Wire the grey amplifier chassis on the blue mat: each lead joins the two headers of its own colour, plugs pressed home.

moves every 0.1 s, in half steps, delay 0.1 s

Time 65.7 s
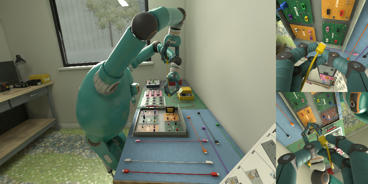C516 R548524473484593534412471538000t500492643i512514647m488496641e511482395 L554577491471584455595520475000t500507644i512485647m488503641e546501582

R468600516499440503500 L498520554499560482500
R467604519499436503500 L499520556496564481500m500513492e499512514
R465602520499432503500 L498520557494566481500
R465600520499432503500 L495520556492564482500
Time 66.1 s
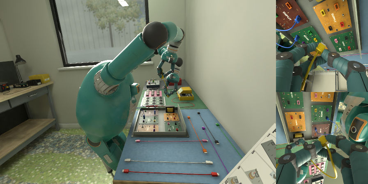C516 R540546476469592523405469496000t500493643i512515647m488496641e520490397 L554581503465588468576507435000t500506643i512484647m488503641e546505586

R465600520497432502500e553542548 L497520555489560485500
R465604520497432502500e550540556 L499520551490554487500
R463606521497432502500 L499516547490546490500
R465610520498436501500 L498514540492536493500
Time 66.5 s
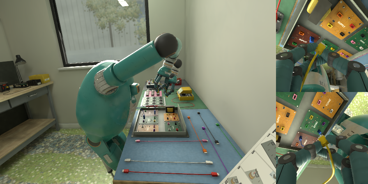C516 R532568480460592501421466449000t500493643i512515647m488496641e532500407 L553586515464590478541494409000t500506643i512484647m488503641e544509591

R469612518497442499500 L496512534494526494500
R475608512497458499500 L497508520498514497500
R483596510500474500500
R491582505502488499500e515542526
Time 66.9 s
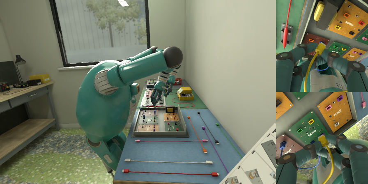C516 R526592483462591484446465424000t500493643i512515647m488496641e541513421 L552588521463591480526490404000t500506643i512484647m488503641e542512596

R497568502502496499500 L502500499500500500500
R500550500
R500538500
R501520502
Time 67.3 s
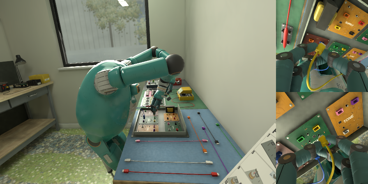C516 R525606483463591484449465422000t500493643i512515647m488496641e544521425 L553588521463591480526490404000t500506643i512484647m488503641e542512596

hold
hold
hold
R501508497493500499500
R501516497488500500500
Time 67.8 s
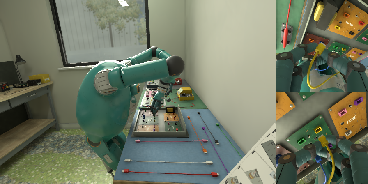C516 R525607483463592484448465422000t500493643i512515647m488496641e544523425 L553588521463591480526490404000t500506643i512484647m488503641e542512596

R500520500489500501500
R498520501494500501500
R500516500
R500512500
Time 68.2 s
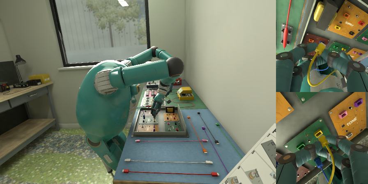C516 R525611483463590477449459424000t500493643i512515647m488496641e545525430 L553588521463591480526490404000t500506643i512484647m488503641e542512596

R500512500
R500512500
R500512500
R500514500
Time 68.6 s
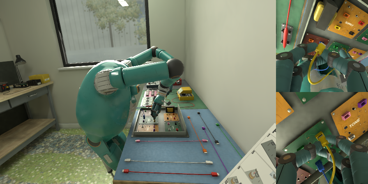C516 R525614483463590477449459424000t500493643i512515647m488496641e545527430 L553588521463591480526490404000t500506643i512484647m488503641e542512596

R500518500
R499520498
R499524498
R499526498 L500500500
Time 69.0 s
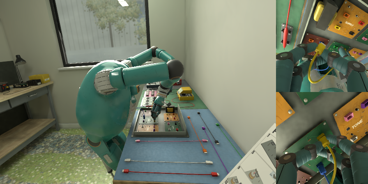C516 R525616483463590477449459425000t500495642i512516648m488497641e545528431 L553588521463591480526490404000t500506643i512484647m488503641e542512596

R498524497
Rt500520487i500467484
R496518493500500500500
hold
R496516493
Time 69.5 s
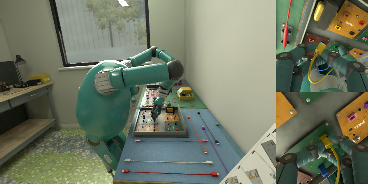C516 R525617484463590477448459425000t500498639i512519648m488496641e546529432 L552588521463591480526490404000t500506643i512484647m488503641e543512596

R497508495
R497500495t500519488i500469486m500488493
R497498495t500512494i500474489m500495497
R497498495t500497501i500488495m500510503
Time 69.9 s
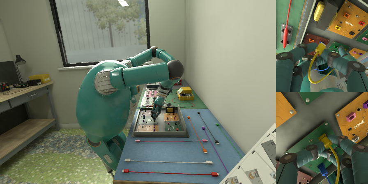C516 R525616483463590477449459425000t500498640i512518648m488496641e546529431 L553588521463591480526490404000t500506643i512484647m488503641e543512596

R498496497t500486504i500498498m500520505
R498492497t500484505i500499499m500520505
R499484498t500483505i500500498
R503474501t500491503
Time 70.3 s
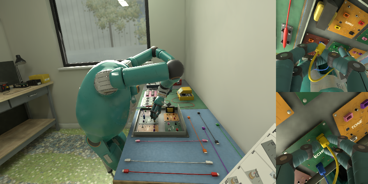C516 R525615483463590477449459424013t500485645i512518647m488513646e545528431 L553588521463591480526490404000t500506643i512484647m488503641e542512596

R523464496500498500500t500498501
R546456488500494500500t500501499
R558446481502474496500t500502499i500500501
R562440479507452492500e491454492
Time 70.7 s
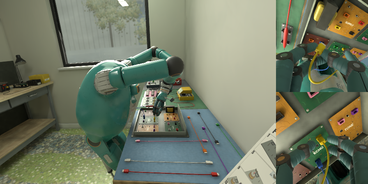C516 R532607481464590476452460422021t500480646i512518646m488518647e545524428 L553588521463591480526490404000t500506643i512484647m488503641e542512596

R562444476510438490500e489454488
R562454472511432491500
R566466470513430490500
R566478467514432492500
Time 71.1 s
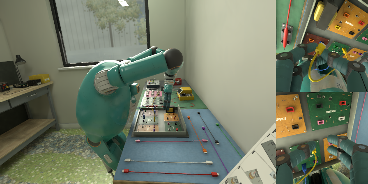C516 R546595475484594471491469405020t500480645i512518647m488518647e542515425 L553588521463591480526490404000t500506643i512484647m488503641e542512596

R565486468514432497500
R565492468515430498500
R566496467515430498500e487504450
R565498465514430501500e486506451 L501500497
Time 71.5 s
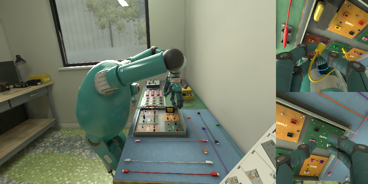C516 R561592468500597478539479410020t500480645i512518647m488518647e540514414 L553588521463591480526490404000t500506643i512484647m488503641e542512596

R565504465515430503500e487514452 L506504478509500500500
R568510466515430503500e490522458 L515510457520500498500
R572522464513430506500e495536466 L517516437532500496500
R572530464512432509500e501546477 L517522428542500492500
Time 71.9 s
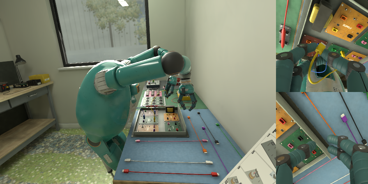C516 R576594461506599490580489440020t500480645i512518647m488518647e537517404 L555589515464593490526499403000t500506643i512484647m488503641e547511589

R567542469511436507500e504544491 L506540430548500491500
R559556471508442507500 L491556440547500494500
R552556478505460504500 L479556463536500495500
R538560483502480503500 L472556486523500496500
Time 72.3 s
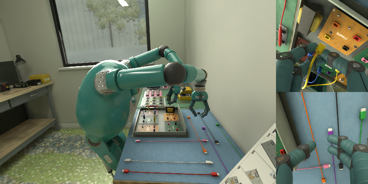C516 R590604454501600499598499480020t500480645i512518647m488518647e538527402 L555598502468592521527530408000t500506643i512484647m488503641e556511557

R526546490 L474542499510500497500e504512466
R517534493502498499500 L480528502
R507518496 L489514501500500500500
R503506498
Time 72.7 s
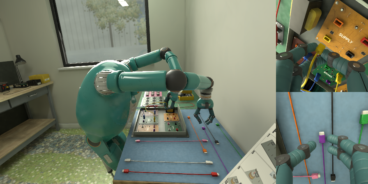C516 R595613451500600500599500486020t500480645i512518647m488518647e540535404 L550607501470591528527537411000t500506643i512484647m488503641e558514548

hold
hold
L500508500505498497500
L501516497510498497500
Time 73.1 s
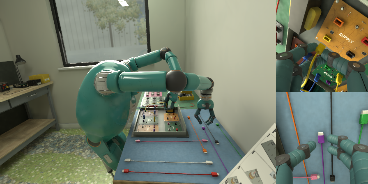C516 R595614451500600500599500486020t500480645i512518647m488518647e540536404 L550607501470591528527537411000t500506643i512484647m488503641e558515547

L501518497510498497500
L501516497508498498500
L502514499503498498500
L500514500
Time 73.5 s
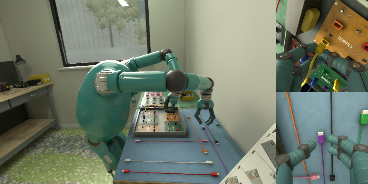C516 R595614451500600500599500486020t500480645i512518647m488518647e540536404 L550611501471589534530542414000t500506643i512484647m488503641e558517543

L500512500
L500512500
L500512500
R500500500 L501514502
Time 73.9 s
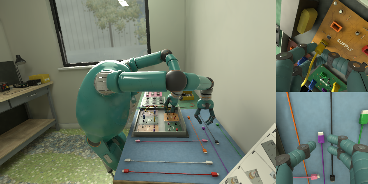C516 R595613451500600500599500486020t500480645i512518647m488518647e540535404 L550613501471590534530542414000t500506643i512484647m488503641e558518542

L501518502
L499522503
L499526503
L499530503
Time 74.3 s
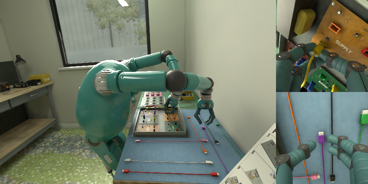C516 R595613451500600500599500486020t500480645i512518647m488518647e540536404 L550615501472590534530542414000t500502641i512481647m488503641e559520541

Lt500478486
L498518505
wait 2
R500510500 L497508506t500485492i500530488m500510495
R499522498498498501500 L497500506t500488494i500528490m500507497
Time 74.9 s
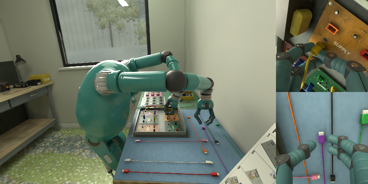C516 R595614451500600500599500486020t500480645i512518647m488518647e540536404 L550616500472590534530542414000t500500639i512479648m488503641e559521541

R499528498 L498498505t500494497i500522492m500501499
R501524497 L498498505t500506502i500511496m500489503
R500520500 L498498504t500515504i500503498m500481504
R500516500t500504500i500495500m500496500 L499494503t500517504i500502498m500479505
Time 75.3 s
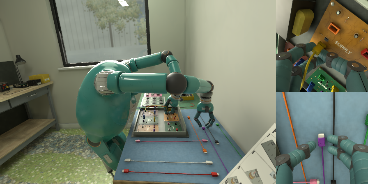C516 R595619451500600499599500487020t500480645i512518647m488518647e541538405 L550615501472590534530542414000t500503641i512481648m488502642e559520542

R500510500t500505500m500495500 L500486500t500517504m500482504
Ri500494500m500495500 L502474496t500509502i500500499m500492502
Rt500505500i500494500m500495500 L521462497t500507501i500495499m500493501
Rt500499500i500497500m500495500 L543456499t500503500
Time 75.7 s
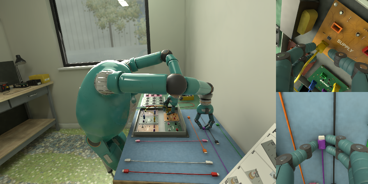C516 R595621451500600499599500487013t500484645i512514647m488514647e541540405 L550612501471590534530542414022t500521645i512482647m488482646e558518543

Rt500504498i500496498m500497498 L548450500i500496500
R500502500500500500500t500509496i500493496m500494497 L538448499e494476501
Rt500514494i500491496m500493496 L521466500e495480498
Rt500513495 L507488501
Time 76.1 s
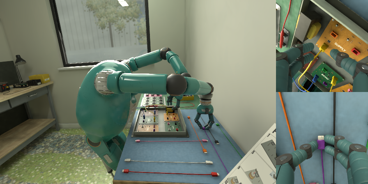C516 R595621451500600499599500487010t500484645i512512647m488512646e541540405 L559601501471590534530542414030t500524645i512477646m488477647e557514544

Rt500512495m500493497
R500500500t500511496m500492497
L499500498t500504500i500496500m500496499
R500494500 L498498497500496500500t500506500i500494500m500494499
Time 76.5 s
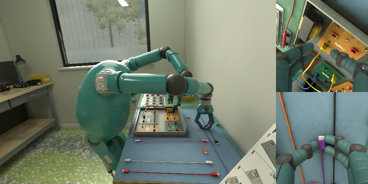C516 R595621451500600499599500487009t500486645i512512646m488512646e541540405 L560600501471590534530542414030t500524645i512477646m488477647e557513544

R499486498500504500500 L498494497498490501500
R498476492497516499500 L498490497498488501500
R497466483494528501500 L496488498497486499500
R497452470490548503500 L498488497497484499500
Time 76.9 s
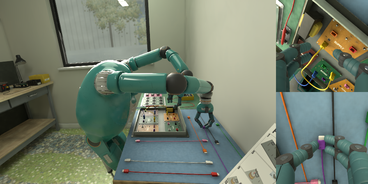C516 R594618450500600499598500481009t500486645i512512646m488512646e540538404 L560599500469590531535541416041t500529645i512472646m488472646e557512545

R496442461488564507500 L498488497496482500500
R495438455487576510500 L496488498497480502500
R495434450488584511500e494460497 L496488498496480500500
R494430448489586513500 L497488495496478500500
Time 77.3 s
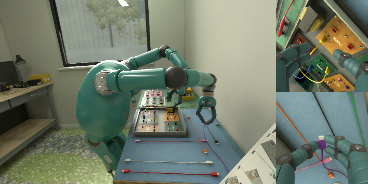C516 R593606442494599492580500440009t500486645i512512646m488512646e539531403 L559596499465591524546539420041t500530645i512471646m488471646e557511548

R494430448490586515500 L497486495497476499500
R493434447493586516500 L496488498496474500500
R493430447495586516500 L497486495495472498500
R491430448499586519500 L495484496495472498500
